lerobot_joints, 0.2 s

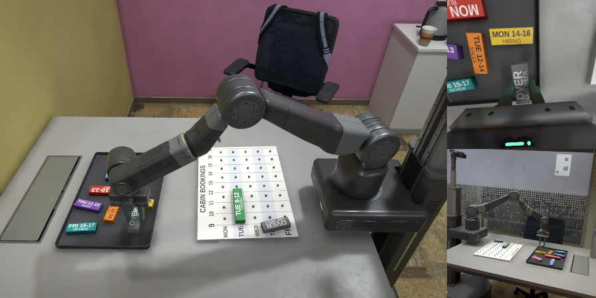R joints -13 72 43 0 65 103, 757 96 68, -1 0 -100, -100 0 1, 31. Torso joints 483. Base. Camera 482 793 932, 0 -77 -64, -100 -1 1
{"j1.pos": -13.2, "j2.pos": 72.3, "j3.pos": 42.9, "j4.pos": -0.1, "j5.pos": 65.1, "j6.pos": 103.3, "grip.pos": 28, "t1.pos": 482.8, "forward.pos": 0.0, "left.pos": 0.0, "turn_left.pos": 0.0}

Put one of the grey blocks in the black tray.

{"j1.pos": -13.1, "j2.pos": 73.2, "j3.pos": 42.8, "j4.pos": 0.0, "j5.pos": 63.9, "j6.pos": 103.2, "grip.pos": 19, "t1.pos": 482.9, "forward.pos": 0.0, "left.pos": 0.0, "turn_left.pos": 0.0}
